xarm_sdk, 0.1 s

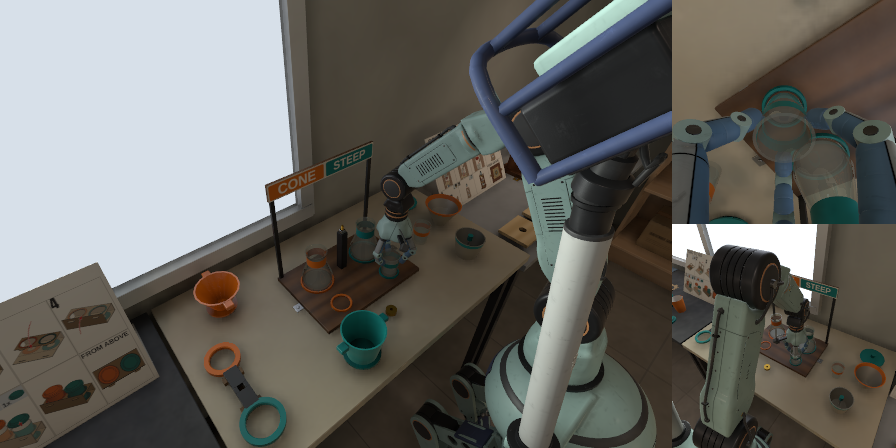R 390 57 79, 0 0 -100, 88 47 0, 48, tips 0 -31 146, 27 16 146, -29 16 146. Base. Camera -103 675 841, 59 -49 -64, -64 -77 0
arm.set_servo_cartesian([389.9, 57.4, 79.1, -179.8, 0.0, 118.2])
arm.set_gripper_position(285)
arm.move_thumb(0.0, -31.2, 146.0)
arm.move_index(27.0, 16.2, 145.9)
arm.move_middle(-28.6, 15.9, 146.1)
base.move(0.0, 0.0, 0.0)

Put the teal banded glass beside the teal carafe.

arm.set_servo_cartesian([389.9, 57.4, 77.1, -179.8, 0.0, 118.2])
arm.set_gripper_position(213)
arm.move_thumb(0.0, -29.2, 145.0)
arm.move_index(23.5, 14.2, 144.9)
arm.move_middle(-25.1, 13.8, 145.0)
base.move(-0.1, -0.2, 0.0)
